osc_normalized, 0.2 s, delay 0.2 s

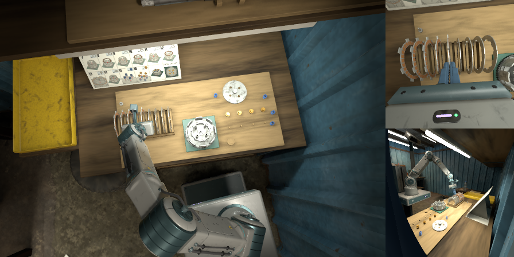R 533 274 137, 39 -4 -92, -9 -100 0, 2. Base. Camera 284 122 1128, 18 -5 -98, -23 -97 0

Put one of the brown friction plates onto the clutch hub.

[-0.006, -0.015, 0.250, 0.000, 0.000, 0.000, 1.00, 0.000, 0.000, 0.000]
